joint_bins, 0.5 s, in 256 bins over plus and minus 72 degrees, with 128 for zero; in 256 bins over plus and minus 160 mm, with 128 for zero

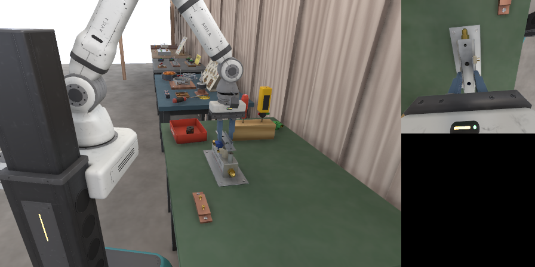R joints 79 25 121 -1 35 83, 140 -435 965, -1 0 -100, -31 95 1, 27. Torso joints 552. Base. Camera -617 -439 1310, 91 11 -41, 12 -99 2

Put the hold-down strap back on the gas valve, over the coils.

128 130 128 128 125 127 1 128 128 128 128
